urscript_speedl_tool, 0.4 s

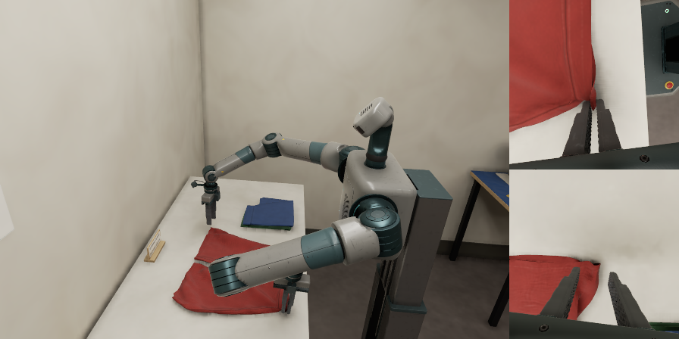R -197 992 1506, -1 100 0, 27 1 96, 48. L 148 1046 979, -7 100 1, 99 7 -10, 10. Base. Camera 1869, 1 42 91, 100 -3 0

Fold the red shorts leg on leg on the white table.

speedl(in_tool([-0.015, -0.111, -0.040, 0.00, 0.04, -0.06]), a=5) # right
rq_move(156) # right
speedl(in_tool([0.000, 0.000, 0.000, 0.00, 0.00, 0.00]), a=5) # left
rq_move(243) # left
set_base([0.000, 0.000, 0.000])
